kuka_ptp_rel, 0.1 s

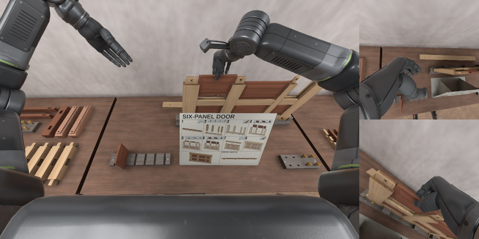R joints 95 43 -82 107 62 -83 59, 516 -159 356, 2 -4 -100, 100 7 2, 4, tips 15 36 125, 20 55 126, 3 55 125, -12 54 122, -27 51 109. L joints 87 45 -56 80 97 -97 72, 509 199 438, -35 -67 -65, -78 -18 61, 50, tips 15 -14 125, 21 -79 126, 4 -79 126, -12 -80 122, -27 -82 109. Torso joints 390. Base. Head 0 55. Camera 64 0 673, 57 0 -82, 0 -100 0

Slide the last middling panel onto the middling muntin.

R: PTP_REL {A1 0.00, A2 0.16, A3 -1.26, A4 0.27, A5 -0.50, A6 0.98, A7 0.71}
R: GRIP(0.0)
L: GRIP(50.0)
